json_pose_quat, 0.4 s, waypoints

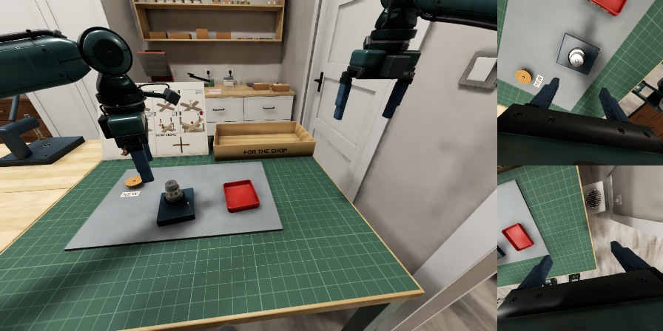R 501 -311 259, 1 1 -100, 0 -100 -1, 110. L 468 177 169, 0 0 -100, -94 -33 0, 76. Base. Camera 118 -9 383, 83 -8 -54, -10 -99 0
{"right": {"position": [0.501, -0.311, 0.259], "rotation": [0.003, -1.000, 0.000, -0.004], "gripper": 0.110}, "left": {"position": [0.468, 0.177, 0.169], "rotation": [0.001, 0.816, -0.578, 0.001], "gripper": 0.076}, "base": [0.000, 0.000, 0.000]}

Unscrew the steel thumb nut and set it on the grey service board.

{"right": {"position": [0.501, -0.316, 0.259], "rotation": [0.001, -1.000, 0.000, -0.004]}, "left": {"position": [0.480, 0.162, 0.155], "rotation": [0.001, 0.553, -0.833, 0.000]}}
